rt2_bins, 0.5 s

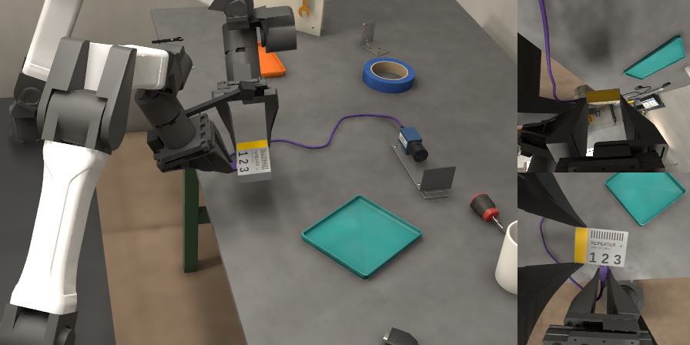R 380 108 896, 45 5 -89, -15 -98 -14, 14. L 428 143 911, -2 -71 -70, 97 -19 16, 54. Camera 128 -989 1716, 22 77 -59, 97 -23 6

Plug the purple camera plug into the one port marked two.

0 128 128 128 128 129 128 223 128 128 128 128 128 128 105
